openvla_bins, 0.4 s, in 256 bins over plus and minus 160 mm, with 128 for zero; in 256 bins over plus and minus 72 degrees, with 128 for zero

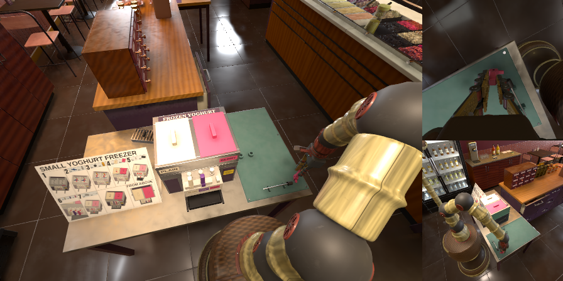R 438 150 882, 0 58 81, -23 79 -57, 16. Base. Camera 884, 0 -58 -81

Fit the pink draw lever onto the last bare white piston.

120 115 106 128 116 112 0 128 128 128
